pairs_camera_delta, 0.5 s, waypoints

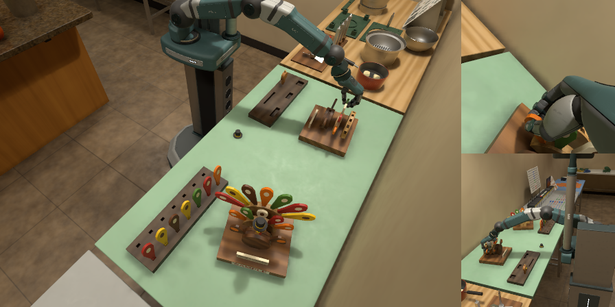R 502 -218 1183, 2 59 81, 89 36 -29, 3, tips 16 36 124, 21 55 125, 4 54 126. Base. Camera 920, 1 -60 -80

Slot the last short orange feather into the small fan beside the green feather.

grip=+22 thumb thumb_x=+0 thumb_y=-10 thumb_z=+0 index index_x=+0 index_y=+11 index_z=+0 middle middle_x=+0 middle_y=+13 middle_z=+0
